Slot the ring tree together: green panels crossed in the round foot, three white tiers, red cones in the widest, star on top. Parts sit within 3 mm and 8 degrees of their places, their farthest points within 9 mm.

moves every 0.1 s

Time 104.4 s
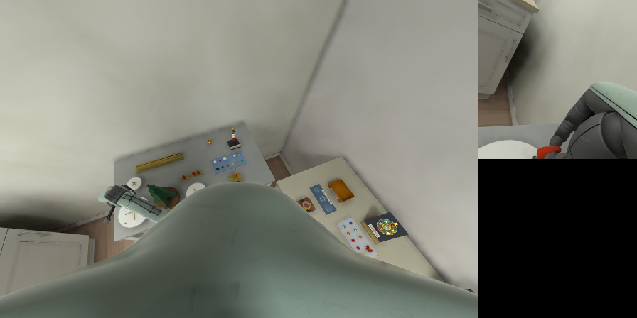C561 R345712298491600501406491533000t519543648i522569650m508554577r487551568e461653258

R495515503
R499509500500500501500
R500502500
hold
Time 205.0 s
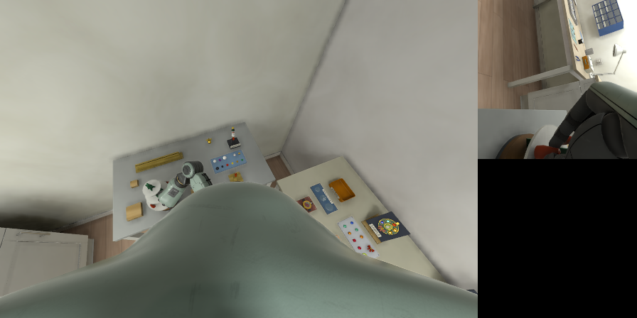C561 R414703301450584520455494411000t520542648i522568650m508554576r486551567e498664247

R500503499
R500504500500500499500
R499504500499500498500
R500503500500500502500
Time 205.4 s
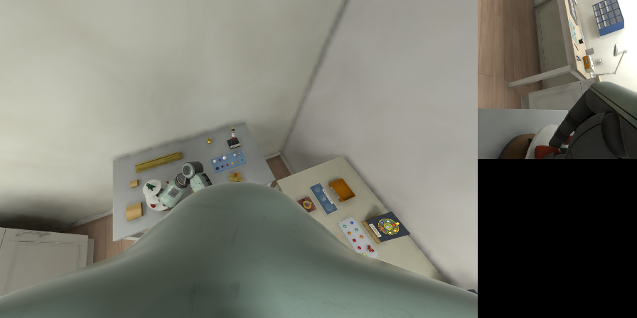C561 R414704301450585519455494411000t519542648i522568650m508554576r486551567e498664248

R501503499502500505500
R501500499502500502500
R499497499500500499500
R498497500499500498500
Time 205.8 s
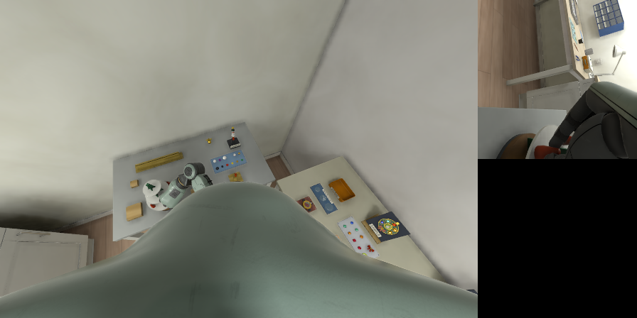C561 R414703301448583521455494411000t519542648i522568650m508554576r486551567e499664246

hold
hold
R501499500
Rt502507498i501494498
